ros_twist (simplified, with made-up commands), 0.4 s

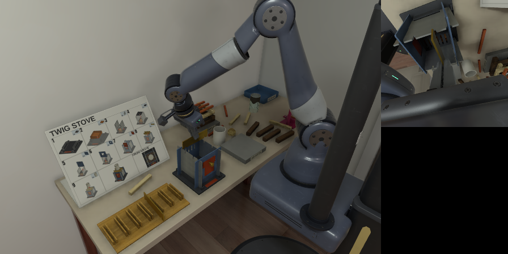R 402 192 184, 0 -35 -94, 100 1 0, 2. Base. Camera -210 749 748, 63 -56 -54, -66 -75 -1

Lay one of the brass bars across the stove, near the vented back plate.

twist: {linear: {x: 0.000, y: 0.000, z: -0.016}, angular: {x: -0.01, y: 0.01, z: -0.02}}
gripper: {position: 0.000}
cmd_vel: {linear: {x: 0.000, y: 0.000}, angular: {z: 0.000}}
